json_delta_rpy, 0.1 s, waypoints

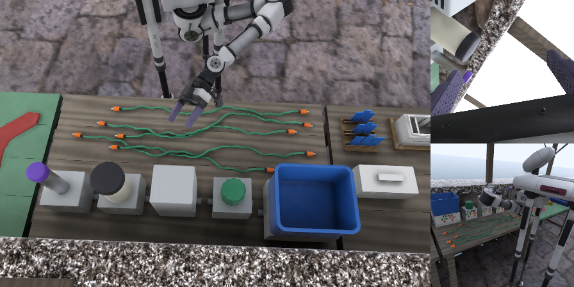R 692 -141 1198, 68 -71 -20, 63 42 66, 110. Base. Camera 1189 -168 2139, -38 12 -92, 26 97 2

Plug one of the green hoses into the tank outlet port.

{"arm": {"position": {"x": 19.9, "y": 79.0, "z": -51.9}, "rotation": {"roll": -3.6, "pitch": 19.5, "yaw": 20.6}}, "base": {"forward": 0.4, "left": -0.2, "turn_left": 0.0}}
